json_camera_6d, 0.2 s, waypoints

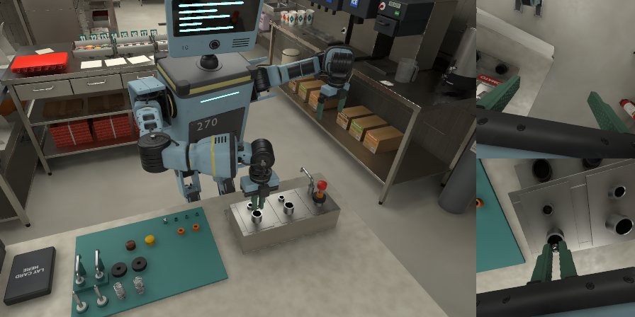R 64 154 1021, -2 80 60, 94 -19 28, 12. L 374 -188 1273, -2 80 60, 84 -31 44, 110. Base. Camera 906, 2 -80 -60
{"right": {"position": [0.064, 0.154, 1.021], "rotation": [-0.333, -0.572, 0.750, 0.943, -0.187, 0.277], "gripper": 0.012}, "left": {"position": [0.374, -0.188, 1.273], "rotation": [-0.538, -0.517, 0.666, 0.843, -0.312, 0.439], "gripper": 0.110}, "base": [0.000, 0.000, 0.000]}

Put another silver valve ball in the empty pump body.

{"right": {"position": [0.063, 0.163, 1.026], "rotation": [-0.340, -0.566, 0.751, 0.940, -0.188, 0.285], "gripper": 0.000}, "left": {"position": [0.374, -0.188, 1.273], "rotation": [-0.538, -0.515, 0.668, 0.843, -0.311, 0.439], "gripper": 0.110}, "base": [-0.001, 0.000, 0.000]}
